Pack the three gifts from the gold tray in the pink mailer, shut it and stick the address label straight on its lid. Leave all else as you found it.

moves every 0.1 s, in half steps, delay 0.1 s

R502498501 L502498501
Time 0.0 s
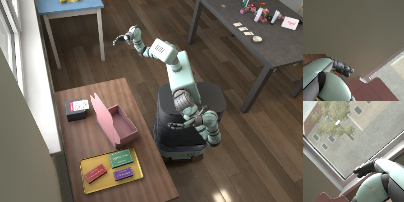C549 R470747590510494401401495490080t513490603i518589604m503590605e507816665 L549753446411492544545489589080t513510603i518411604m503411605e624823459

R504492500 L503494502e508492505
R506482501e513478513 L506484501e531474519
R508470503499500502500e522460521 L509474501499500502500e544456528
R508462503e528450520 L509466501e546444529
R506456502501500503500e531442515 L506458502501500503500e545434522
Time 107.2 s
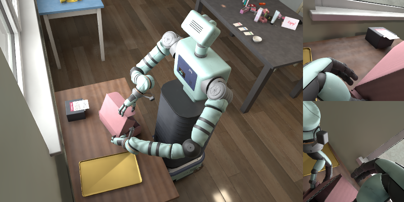C549 R487771463485598489422481441059t513504604i518576605m503576605e497770545 L476805446503562578596477514041t515488604i518435605m503434605e568754402

R508516507
R504506505
Lt496499500
hold
Lt495498500
Rt500501500
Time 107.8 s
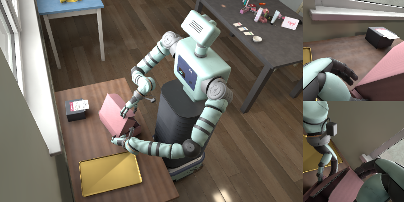C549 R489775465486598489421482441063t513502604i518577605m503577605e498771548 L476805446504562578596477514041t515488605i518435605m503434605e568754402

R501502503m500499501 L501502505t494498500
R502504504
R504514505499500502500t500507500i499495500m500497500 Lt494498500
R507526508498500503500t500514500i499491500m500494499
R508536509497500505500t501517500i500487501m500492500 Lt493498500
R508540509496500507500 Lt493498499
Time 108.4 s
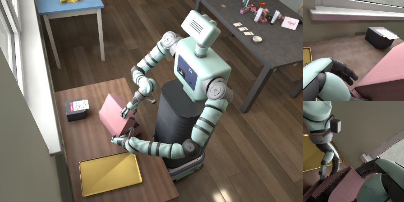C549 R490779466484598488422480441053t513509605i517575605m503576605e499772550 L477804446504562578596477514040t514487605i518435605m503434605e568754402

R505534507494500506500t500508499i500492500m500494500
R501528505495498504500t500502499i500496499 Lt493498499
R499520502498500503500m500498500e492494514 Lt493498499
R497514501499500502500t500501500i500501500m500501501e494494506 L501506503
R497508501t499501500 Lt493498499
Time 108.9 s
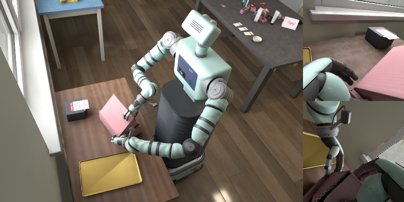C549 R491786467478596483423473442044t513512604i518568605m503569605e499773556 L477804446504562578596477514040t514487604i518435605m503434605e568754402

R497504501500500500500t499500500m500501500
Lt492497500
Rt499499500i500501500
L502504504t491497500
R497502501499500502500t500501500
R497506501498500503500t500501500 Lt491497499
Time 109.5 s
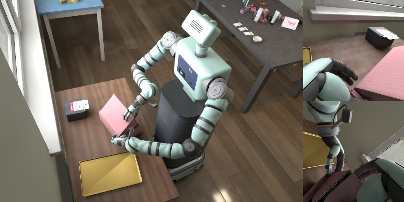C549 R491787466478596483424472442047t513510604i518570605m503570605e499773557 L476804446504562578596476514040t514487605i518435605m503434605e568754402

R494512499496500507500t500499500i500501500m500502500
R492518498494500510500t500498500i500502500m500503500
R494522499491500511500t500497500i500503500m500503500 Lt490497499
R497524501490500513500t500497500i500504500m500504500
R499526502490500513500t500497500i500503500m500504500
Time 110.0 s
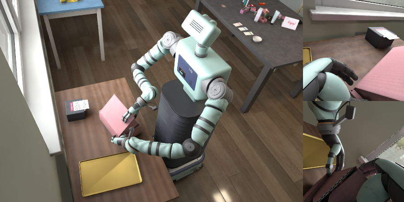C549 R489791466471593478426463443054t513507604i518573605m503573605e498773559 L477804446504562578596476514040t513487605i518435605m503434605e568754402

R502526504490500513500t500497500i500503500m500504500 Lt490496498
R506524506491500511500t500498500
R507524508494500506500t500497500i500502500m500503500e501502510
R507518508501500498500m500502501
R506510510509500489500t500497501i500502501m500503501
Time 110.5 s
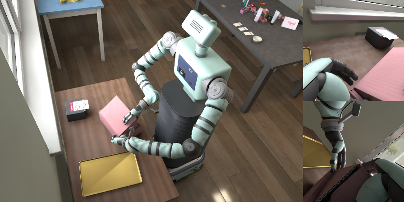C549 R491797467463588471430453446066t513501604i518579605m503580605e499774563 L477804446504562578596476514040t513487604i518435605m503434605e568754402

R507504511515500483500i500500501
R506500513517500480500t500499501i499500501m500502501 Lt490496499
R508500514518500478500t500502500
R510500515518500478500t500505501i499496501m500498500
R511502513515502479500i499494501m499498500e505502491
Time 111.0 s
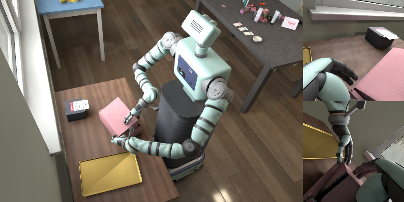C549 R494798470478596483424472441075t513498605i518585605m504587606e501775563 L476804446504562578596476514040t512488604i518434605m503434605e568754402

R513504514514502480500t500505501i499492502m499496500
R513506514515500483500t500501500i500494501
R514508513515500483500t500497500i500498501m500497500
R513508510511500485500t500493499i500501500 Lt492495499
R510510506510500487500
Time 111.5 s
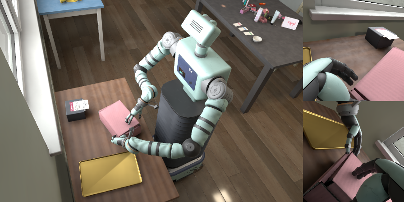C549 R497800474494600496421493439072t513499606i518583606m503586605e503776561 L476804446504562578596476514040t512487604i518434605m503434605e568754402

R506512506509500489500
R506512506508500491500m500495501 Lt492495500
R504508505504502493500
R502506504503502495500m500494501
R501504503
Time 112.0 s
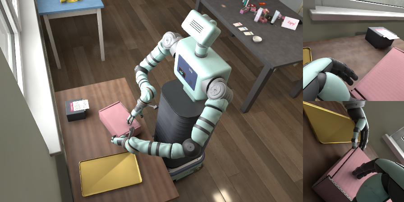C549 R499803475502600501421502439077t513495605i518584605m504586605e504778560 L477804446504562578596476514040t512487605i518434605m503434605e568754402

hold
Rm500493501 Lt492496498
Rm500492501 Lt493496498
R501502503501500498500t500502500i500498500m500494501 Lt493494498i500501500m500502500
R501488503500502500500i500499500m500498500 L501500503495500504500
R498472503498504503500t500506501i500496501m500497501 L502492501489502507500t496497500i500503500m500503500
R486458508494506510500t500512501i500492501m500496500e493494500 L499482497481502512500t500495500m500501500
